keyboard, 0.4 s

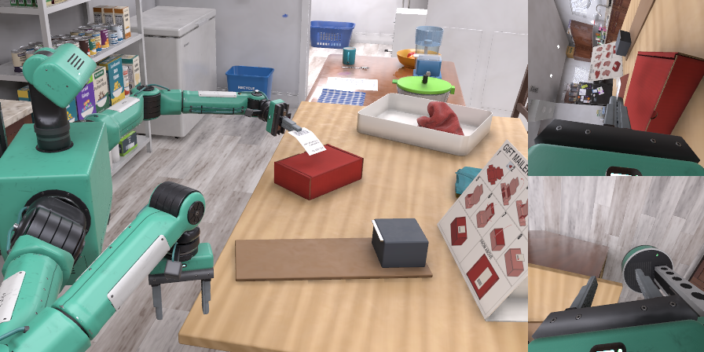R -139 674 876, 0 100 0, -98 -1 -21, 72. L 115 680 1809, 65 17 -74, -12 99 12, 0. Base. Camera 838, 1 42 91, 100 -1 0

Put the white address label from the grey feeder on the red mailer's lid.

L> d4 f3 s5 x1
